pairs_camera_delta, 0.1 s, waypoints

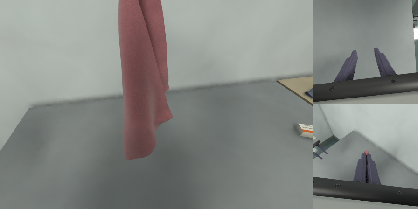R -27 -227 209, -57 19 80, 69 -41 59, 3. L -426 174 370, 25 64 73, 20 70 -68, 47. Base. Head -17 40. Camera 739, 0 -76 -64

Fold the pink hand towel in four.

R: position x=-10 y=-6 z=-8 rotation rx=-7.7 ry=+1.4 rz=+10.6 grip=-2 | L: position x=+4 y=-3 z=-5 rotation rx=+2.8 ry=+3.3 rz=-3.8 | base forward=+0 left=+0 turn_left=+0.0 | head pan=-0.3 tilt=+0.6
